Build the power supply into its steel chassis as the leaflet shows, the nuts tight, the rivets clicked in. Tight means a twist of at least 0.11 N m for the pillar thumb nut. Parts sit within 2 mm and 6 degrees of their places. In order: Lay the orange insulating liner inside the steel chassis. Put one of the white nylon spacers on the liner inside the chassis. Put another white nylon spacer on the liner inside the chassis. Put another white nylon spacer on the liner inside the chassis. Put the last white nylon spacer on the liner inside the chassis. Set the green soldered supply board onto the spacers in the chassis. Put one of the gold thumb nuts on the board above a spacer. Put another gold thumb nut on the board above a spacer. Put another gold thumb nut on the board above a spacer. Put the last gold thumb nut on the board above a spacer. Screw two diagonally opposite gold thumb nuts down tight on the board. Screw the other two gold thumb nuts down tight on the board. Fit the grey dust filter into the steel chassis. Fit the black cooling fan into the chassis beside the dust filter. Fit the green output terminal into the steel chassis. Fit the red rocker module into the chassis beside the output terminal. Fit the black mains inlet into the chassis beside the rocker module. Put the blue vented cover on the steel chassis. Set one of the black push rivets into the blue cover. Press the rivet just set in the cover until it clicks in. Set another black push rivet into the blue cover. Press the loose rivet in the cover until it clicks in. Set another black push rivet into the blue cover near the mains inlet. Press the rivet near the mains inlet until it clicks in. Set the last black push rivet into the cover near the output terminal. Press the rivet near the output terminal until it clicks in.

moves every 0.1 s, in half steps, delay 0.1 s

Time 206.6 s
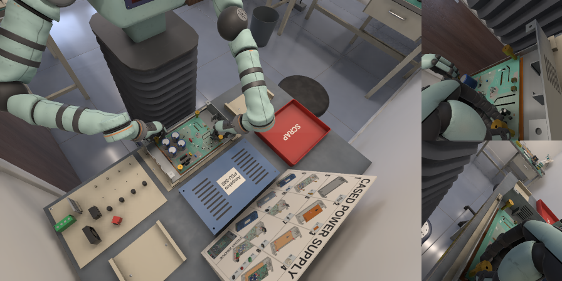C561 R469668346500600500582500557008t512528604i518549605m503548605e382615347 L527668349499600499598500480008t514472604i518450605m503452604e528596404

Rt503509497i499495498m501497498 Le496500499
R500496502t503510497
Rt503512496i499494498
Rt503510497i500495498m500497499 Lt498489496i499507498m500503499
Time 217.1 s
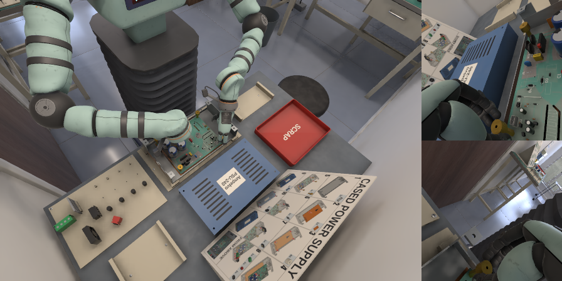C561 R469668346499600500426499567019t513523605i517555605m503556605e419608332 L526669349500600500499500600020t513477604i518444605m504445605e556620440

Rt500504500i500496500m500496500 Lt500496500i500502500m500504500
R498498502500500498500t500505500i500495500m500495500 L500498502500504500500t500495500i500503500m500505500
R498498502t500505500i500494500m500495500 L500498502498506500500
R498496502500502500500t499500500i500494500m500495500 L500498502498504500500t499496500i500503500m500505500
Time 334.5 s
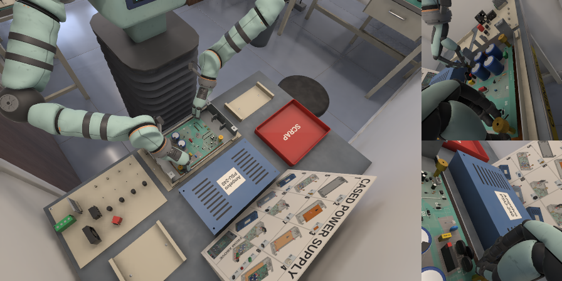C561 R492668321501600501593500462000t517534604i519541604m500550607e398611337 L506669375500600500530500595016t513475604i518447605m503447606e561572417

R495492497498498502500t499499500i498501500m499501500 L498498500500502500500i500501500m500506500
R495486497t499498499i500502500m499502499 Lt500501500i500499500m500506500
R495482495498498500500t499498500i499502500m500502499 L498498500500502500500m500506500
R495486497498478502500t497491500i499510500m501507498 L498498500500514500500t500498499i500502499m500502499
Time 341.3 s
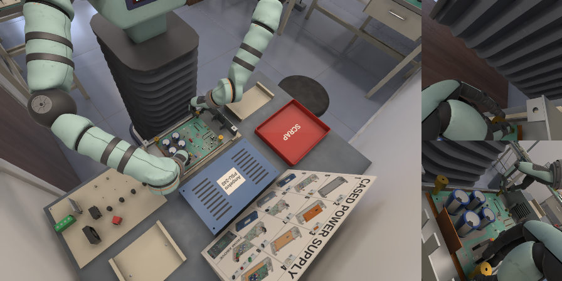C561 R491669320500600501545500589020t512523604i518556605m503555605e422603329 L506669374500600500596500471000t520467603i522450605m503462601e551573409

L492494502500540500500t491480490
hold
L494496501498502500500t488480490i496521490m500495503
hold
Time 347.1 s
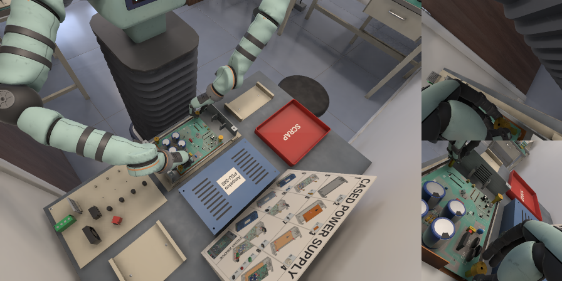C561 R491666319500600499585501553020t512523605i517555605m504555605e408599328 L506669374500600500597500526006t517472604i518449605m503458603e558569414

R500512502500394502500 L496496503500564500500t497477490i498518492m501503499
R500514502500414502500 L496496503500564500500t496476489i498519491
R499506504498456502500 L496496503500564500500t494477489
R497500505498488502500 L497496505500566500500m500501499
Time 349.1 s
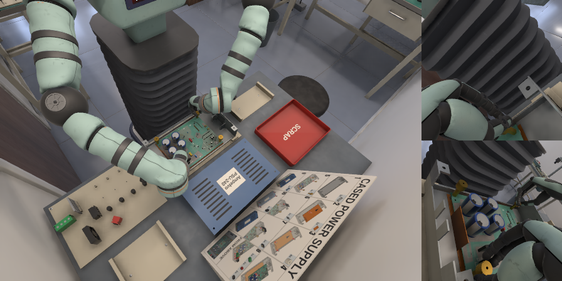C561 R491667319500600500521500598020t512523605i517555605m504555605e428600329 L505669375500600501575501434000t526463602i519450606m504465601e543575404

R498428502 L498492502500498498500t488512503i500497499m499485503
R498440502 L498486502t488514503i501496499m499480505
R498464502 L496482503500498500500t486514502m499479506
L499484504498492500500t491508500m500481504
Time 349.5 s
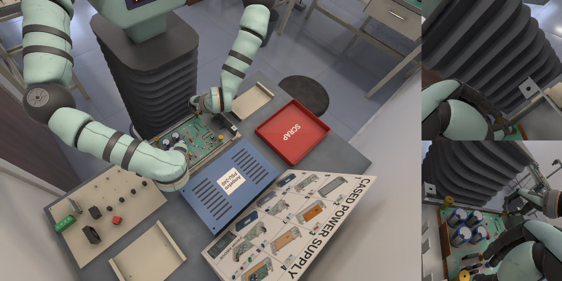C561 R491654319500600500521500598020t512523605i517555605m504555605e425594326 L505667374500600501576500435013t516474605i518445606m503452604e543573404

L501490504498460500500t497502500m501495501
L503494504500424500500t501499500m501501500
L505496503500404500500t502498500
R501496504 L503498504500396502500m500503500
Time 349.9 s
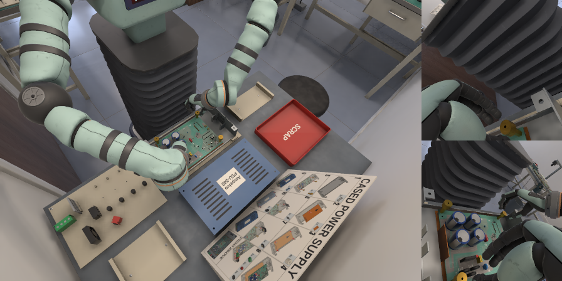C561 R491654319500600500521500598020t512523605i517555605m504555605e425594326 L505666374501600500592500460023t511478605i518444605m504442606e550571408

L501498504500396502500
L498496502500396500500
L498496502500396500500
L500498502498396500500
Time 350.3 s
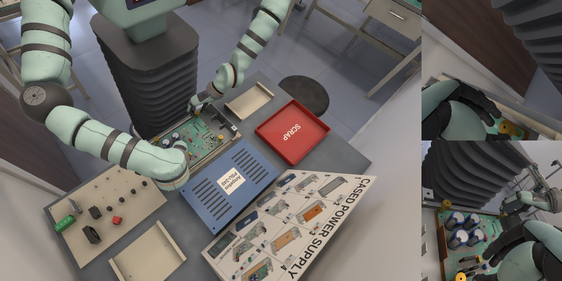C561 R491654319500600500521500598020t512523605i517555605m504555605e425594326 L506666374500600501593500537020t512477604i518444605m504445606e559566415

L502508502498396500500e493506493
L503518504500402500500e495536495
L503514505500436498500e495532495
L501504504e495512495
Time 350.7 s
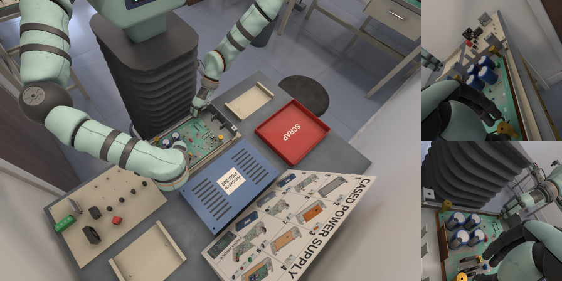C561 R491654319500600500521500598020t512523605i517555605m504555605e425594326 L506668375499600501539500592020t513477604i518444605m504445606e557566413

hold
L498498502
hold
hold
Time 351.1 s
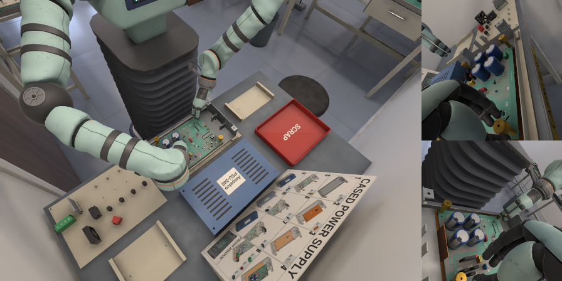C561 R491654319500600500521500598020t512523605i517555605m504555605e425594326 L506669375500600500530500595020t513477604i518444605m504445606e557567413

L500498502
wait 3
Rt500498500i500504501m500498499
Rt500488502i499515503m500488490
Rt500476501i497526501m501482475
Rt501471499i496528498m501485465
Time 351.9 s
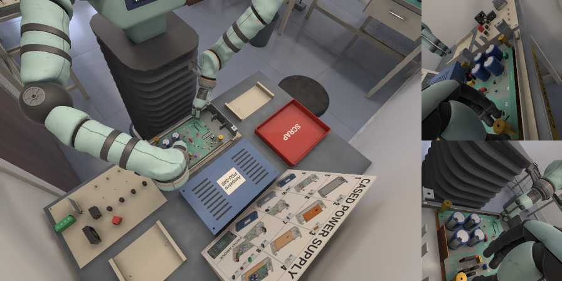C561 R491654319500600500521500598026t512517606i517564608m504548600e425594326 L506669375500600500530500595020t513477604i518444605m504445606e557567413

Rt500476497i496520496m501493469
Rt500486497m501498483
hold
Rm500500497
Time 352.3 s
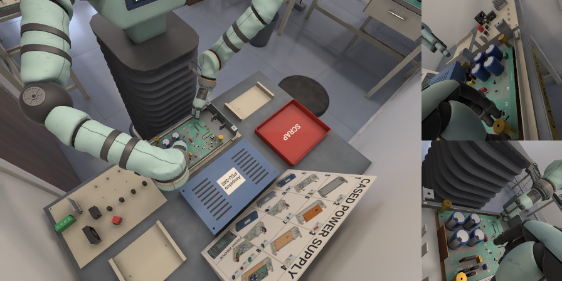C561 R491654319500600500521500598060t512490603i513589604m505536565e425594326 L506669375500600500530500595020t513477604i518444605m504445606e557567413

R496496501500504500500t500502501i500498501 L500494502
R463496487500532500500t500508501i500492501 L500462502
R421498471502562502500t500511501i500489501m500500499 L500426502
R401498463505578503500t500512501i500494501 L498410502e498414509
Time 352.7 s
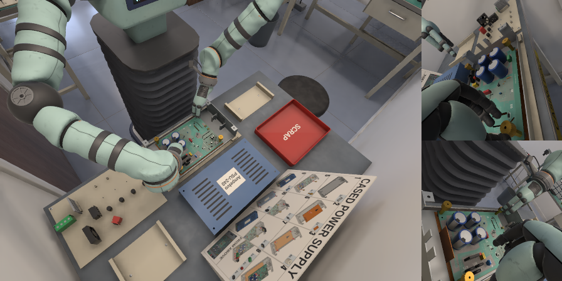C561 R483654316499600501544500590052t512495604i513581605m505537563e412594325 L507661375500600500530500595020t513477604i518444605m504445606e557560414

R396496462505582503500i500495500e375474515 L501410506500498502500e497412515
R399496463503580504500t500503501i500491501m500500499e384462523 L525422513498492511500e532438547
R403496463503580504500t500492498i500499500 L556434525494484522500e573472587
R407498464505580503500t500497499i500499500 L583464538492478532500e603518624
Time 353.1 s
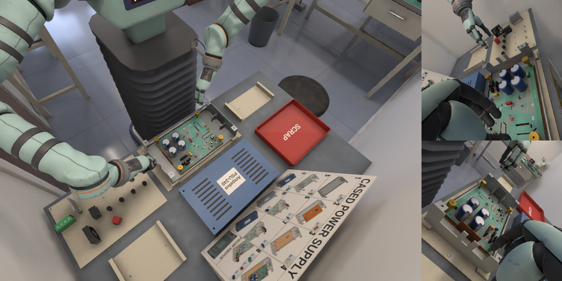C561 R462654308498600504584499554040t512503606i513574606m505537562e391588329 L510645376495600498526503597020t513477604i518444605m504445606e560547419

R407496464507580503500 L601488543489472539500e604554652
R403496463504580501500m500500501 L608498548488470541500e585570670
R399498463504580499500t500503500 L602504549488470541500
R396496462504580497500t500510501i500490500m500500499 L588502543491474535500
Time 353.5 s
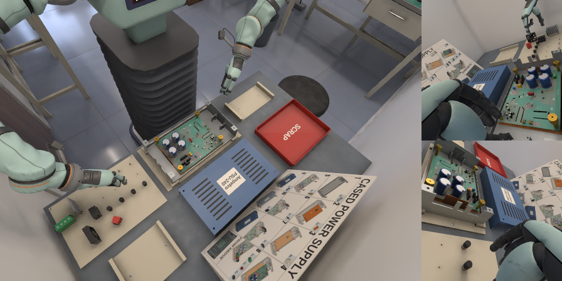C561 R441653300501600509600500494043t513500605i513575606m505536562e372577337 L530642385467593487503515599020t513477604i518444605m504445606e581556451

R398498461504580497500t501525499i502475497m500500497 L570504535493480526500
R400500461506580499500t500500499i500502500m501500500 L541502520497488515500
R407502462506576499500t500494499m500500501 L516502507
R436518474502550500500
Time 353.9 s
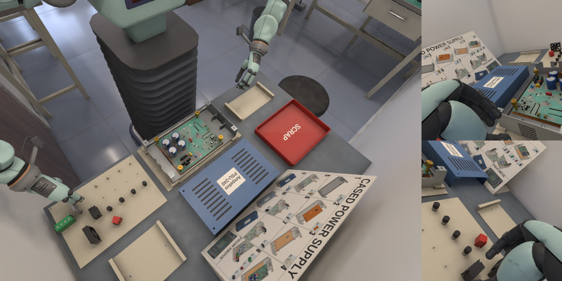C561 R419653291508599510578500438025t513513605i513564606m505536561e363565345 L542642390455586478488518598020t513477604i518444605m504445606e585567476

R469534490500522500500
R491524498500508500500
R498506502
L499496504
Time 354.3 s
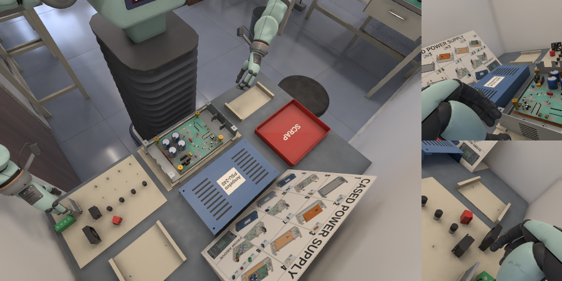C561 R412659288510599510566500425040t513503605i513575606m505537562e362566345 L542643390455586478488518598020t513477604i518444605m504445606e585567476

hold
hold
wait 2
R500498500
hold
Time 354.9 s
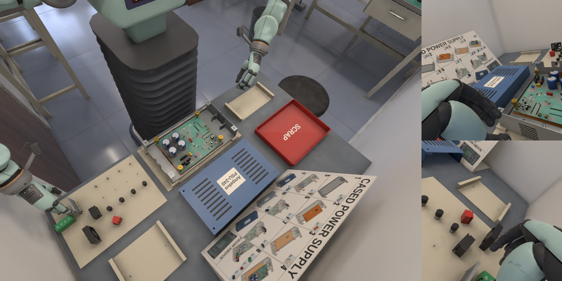C561 R412659289510599510566500425040t513503605i513575606m505537562e362566346 L542643390455586478488518598020t513477604i518444605m504445606e585567476

R500496502
hold
hold
R501516504
R501536504498502500500
